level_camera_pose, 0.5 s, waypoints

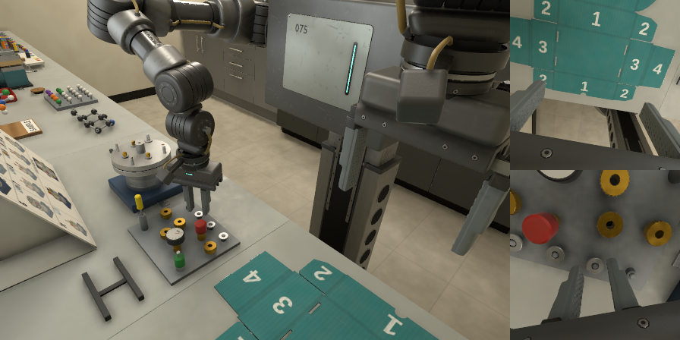R -121 475 585, 1 100 0, -95 1 30, 28. L 148 193 248, 0 100 0, -65 0 76, 110. Base. Camera 517, 1 53 85, 100 -3 0
R470619396501600500405501530028 L537548312500600500435500576110 B500500500

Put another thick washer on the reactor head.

R470622396500600500405501530028
